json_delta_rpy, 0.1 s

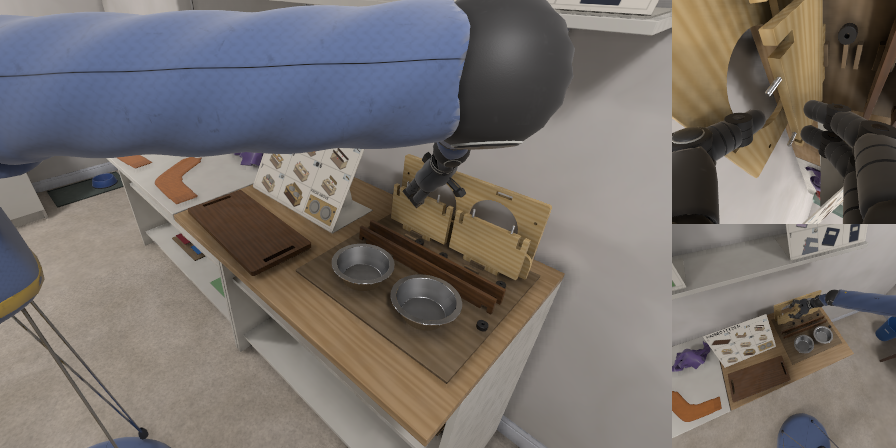R 962 -463 172, 56 36 -74, -81 42 -41, 40, tips 0 -32 177, 15 30 178, -15 30 178. Base. Camera 55 -794 685, 68 48 -56, 57 -82 0

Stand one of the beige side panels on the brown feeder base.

{"arm": {"position": {"x": 0.9, "y": 3.5, "z": -12.3}, "rotation": {"roll": 0.0, "pitch": 0.0, "yaw": 0.3}, "grip": 0.27}}
